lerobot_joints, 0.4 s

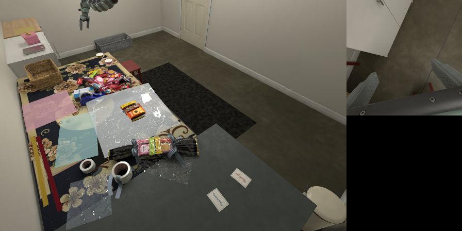R joints 100 6 -28 19 -35 -29 147, 396 -518 234, 32 -22 -92, -79 -60 -13, 110. Torso joints 496. Base. Camera 838 1864 976, -41 -55 -73, -80 60 0
{"j1.pos": 100.1, "j2.pos": 6.0, "j3.pos": -28.1, "j4.pos": 18.9, "j5.pos": -34.9, "j6.pos": -28.6, "j7.pos": 146.9, "grip.pos": 100, "t1.pos": 496.3, "forward.pos": 0.0, "left.pos": 0.0, "turn_left.pos": 0.0}

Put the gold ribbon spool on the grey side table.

{"j1.pos": 98.3, "j2.pos": 5.2, "j3.pos": -28.2, "j4.pos": 20.1, "j5.pos": -35.5, "j6.pos": -29.1, "j7.pos": 144.1, "grip.pos": 100, "t1.pos": 496.3, "forward.pos": 0.0, "left.pos": 0.0, "turn_left.pos": 0.0}
